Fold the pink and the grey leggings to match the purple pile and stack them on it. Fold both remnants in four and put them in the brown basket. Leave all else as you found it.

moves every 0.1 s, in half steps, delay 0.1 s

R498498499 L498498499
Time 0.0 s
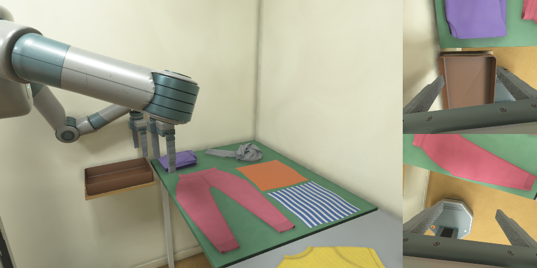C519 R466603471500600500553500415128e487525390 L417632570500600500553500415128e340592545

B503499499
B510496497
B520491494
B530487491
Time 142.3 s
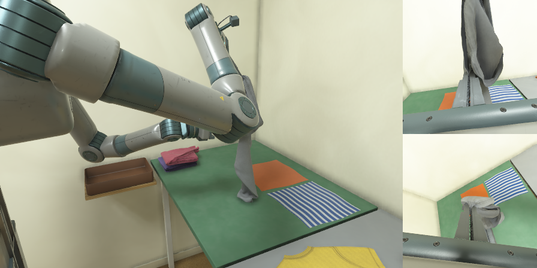C519 R536534496551574544498552414003e521543409 L535578502591510540540500408003e394594494

hold
R500498497500500497500 L489492505
R501498498498498496500 L479488512498502503500
R506498499497496493500 L466480525498502506500e482482551
R507498500499496492500 L455472532496502509500e476474566
R510498500499494492500 L449466538495502511500e474470572
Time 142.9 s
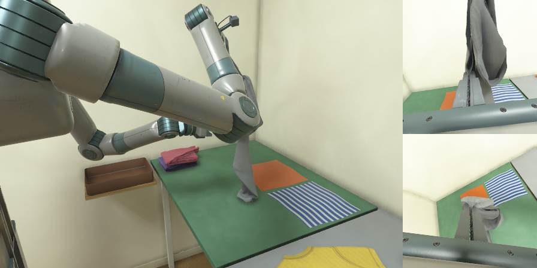C519 R537534496552573544501551414003e522542408 L531576505591513539539500408003e391592499

R510498500500494490500 L448462539495502511500e474468575
R508498499498492489500 L449458538495504511500
R508498499498490489500 L449456535496506512500
R510498497497490490500 L450452533495508514500
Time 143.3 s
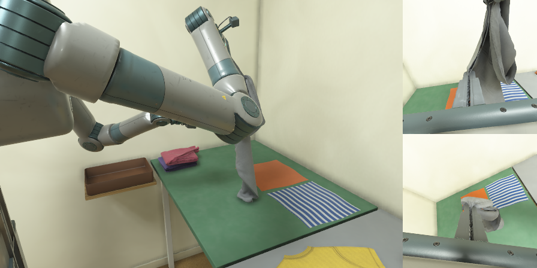C519 R538534496554571545508550414003e523542406 L523570511591519537538499407003e386587511

R511498495497488490500 L450448533497510515500
R510496497497488490500 L451446532497510515500
R508496496495486489500 L454444531497510515500
R508498496495488489500 L458442529495510514500
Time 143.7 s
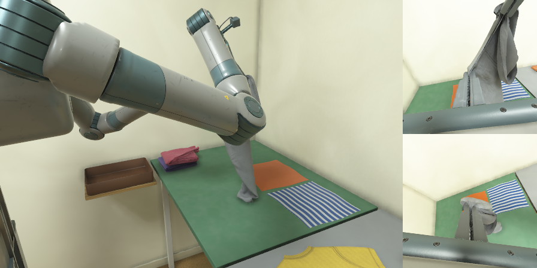C519 R540534496555569548516547413003e525542403 L516562517591527532533500406003e383578524

R508498496495488489500e516492477 L463438525495512514500
R507498497496486488500 L467436519495510514500
R507496497498486486500 L471434514496510512500e502424570
R507496497498484486500 L475432512498508513500e510426563
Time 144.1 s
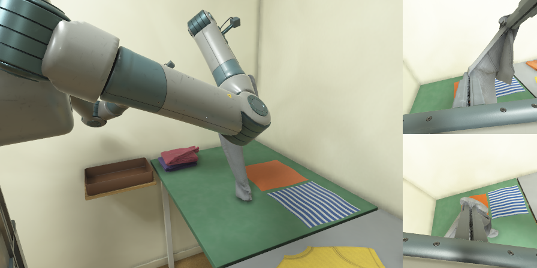C519 R541534497555567550525544414003e527541400 L511553521590535526528499404003e381567535

R505498496498486486500 L476428510498508513500
R504498498498486486500 L480428508496508512500
R505498496499488487500 L484432506498506510500
R505498496498490489500 L489442502497506508500
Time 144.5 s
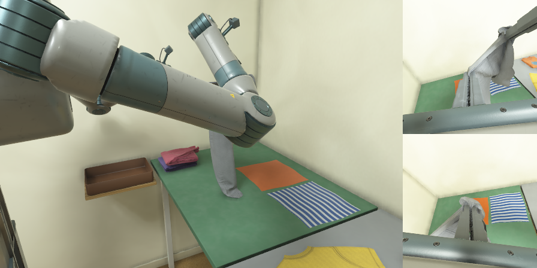C519 R542534497556563554535541416003e529541397 L508542522589541522524500403003e384556544

R505498496499492492500 L493454500498504506500
L496468499
hold
hold
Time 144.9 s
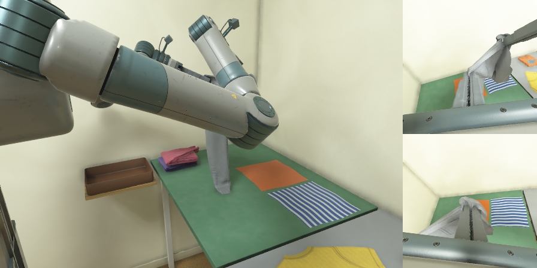C519 R542534497555562556540540417003e529541395 L507536523588544520522499402003e386551547

L496496499500500500500
hold
L497498498
hold
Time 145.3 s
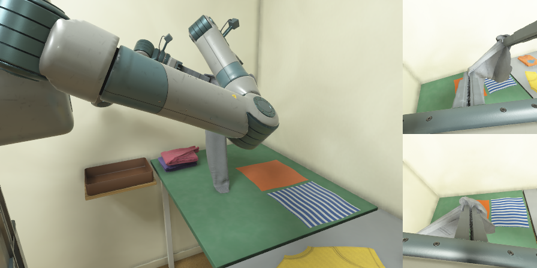C519 R542534497555562556540540417003e529541395 L507536523588544519522499402003e386551547

hold
hold
hold
hold
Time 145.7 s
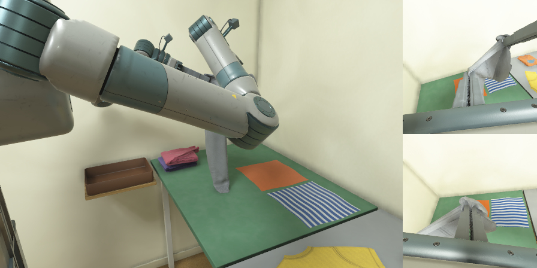C519 R542534497555562556540540417003e529541395 L507536523588544519522499402003e386551547

hold
hold
hold
hold
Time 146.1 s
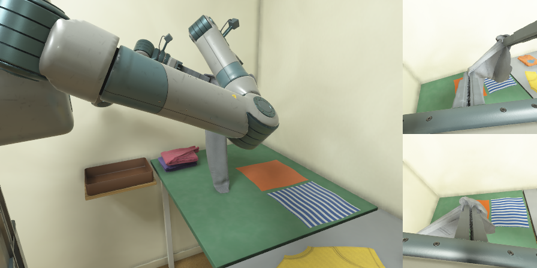C519 R542534497555562556540540417003e529541395 L507536523588544519522499402003e386551547

hold
hold
hold
hold
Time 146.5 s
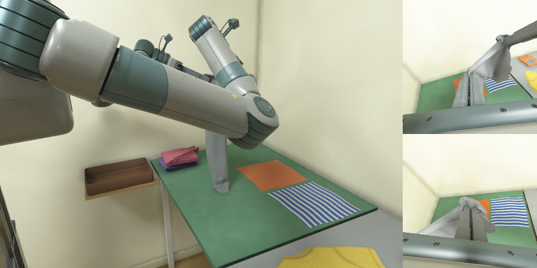C519 R542534497555562556540540417003e529541395 L507536523588544519522499402003e386551547

hold
hold
hold
hold
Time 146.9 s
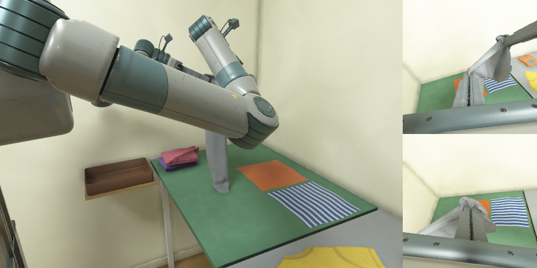C519 R542534497555562556540540417003e529541395 L507536523588544519522499402003e386551547

hold
hold
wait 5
R501498496 L505498496
R500498497 L511496495
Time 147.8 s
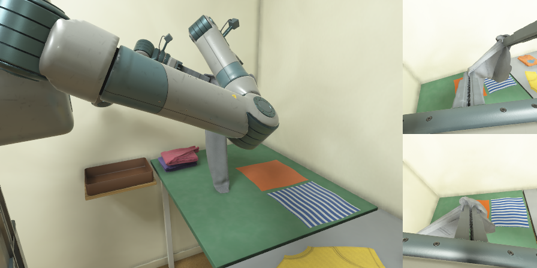C519 R542534497555562556540540417003e529541395 L507536523588544519522499402003e386551547

R497498500 L521494491
R496498499498500499536 L526490487
R492494494 L530486485
R486490488 L530482485
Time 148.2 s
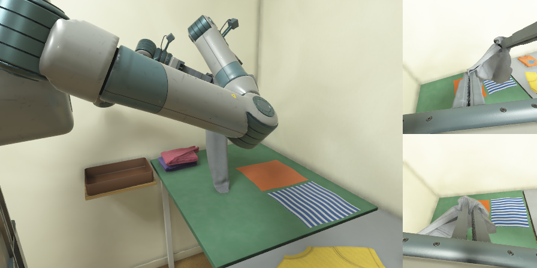C519 R542534498556562556540539417038e529541396 L510536522588544520522499402003e391551546

R483484483500498497500 L526484487501500498500
R482482477502496494500 L521486491501498496500
R481480475501496491500 L516490491
R481482472501494491500 L515492493501498496500
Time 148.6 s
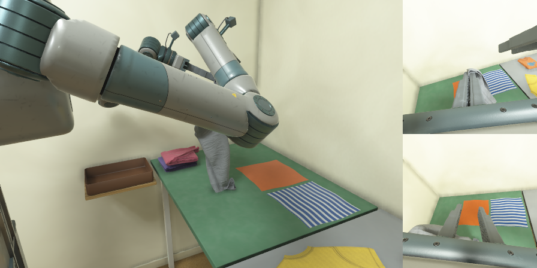C519 R539532496556561556542538417039e530540395 L514534521588543520523499403003e396552545

R482482470499494492500 L512494494501498496500
R483484469499494492500 L512494494502496497500
R484484467499494492500 L511494495502496497500
R484484464500494490500 L508494496502496497500
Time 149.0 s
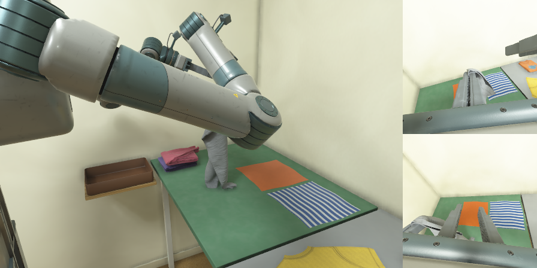C519 R537529491557558558546536419039e531540392 L516533520588541522524499403003e398553543

R483486461500492490500 L507494497501496496500
R482486460500492490500 L505496496501498496500
R484488460499494492500e513496468 L502496497501498496500
R486490461500494493500 L502496497501498496500
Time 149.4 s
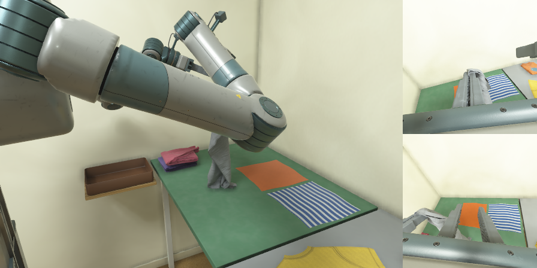C519 R534527486558555560551533421039e532540388 L517533520589539524526499404003e399554542

R489494468499496494500 L501496496501498496500
R490496473501496496500
L500498497501498498500
hold
